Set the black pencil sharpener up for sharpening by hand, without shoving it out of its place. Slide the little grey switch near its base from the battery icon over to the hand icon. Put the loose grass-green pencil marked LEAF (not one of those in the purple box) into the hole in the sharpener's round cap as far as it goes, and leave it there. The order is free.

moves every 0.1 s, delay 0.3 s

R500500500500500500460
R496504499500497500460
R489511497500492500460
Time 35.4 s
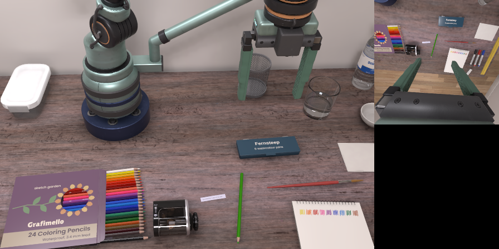C547 R532606370500600500600500504080

R481520495500485500460
R473528492500478500460
R466534490500474500460
R463537490500471500500
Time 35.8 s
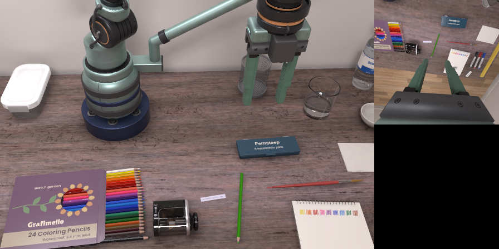C547 R528611368500600500599500516040

R461540490500469500500
R461540489500469500500
R461540489500469500500
R462540490501468500500
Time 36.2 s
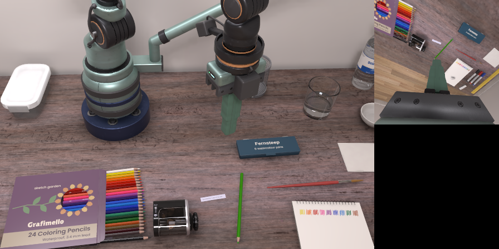C547 R512627364501600499583500555000

R464542490501467500500
R465544490500465500500
R470545492500465500500
R476544493500465500500
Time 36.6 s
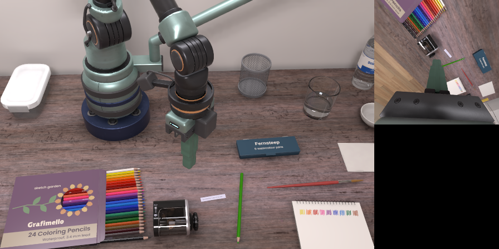C547 R495645359500600500550500587000

R483537495500470500500
R489527497500478500500
R493516498500487500500
R497507499
